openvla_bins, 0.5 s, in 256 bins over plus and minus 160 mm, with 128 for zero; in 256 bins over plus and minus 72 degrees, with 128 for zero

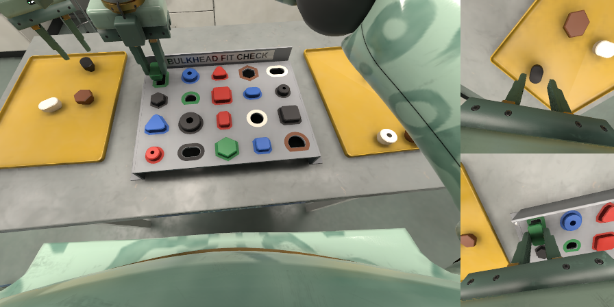R -160 -183 385, -1 41 91, 99 -10 5, 24. L -377 -252 437, -1 42 91, -79 55 -26, 41. Base. Head -2 66. Camera 357, 0 -41 -91

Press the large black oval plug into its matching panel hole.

127 129 130 128 128 129 0 128 128 129 128 128 128 94 128 128 128 128 128
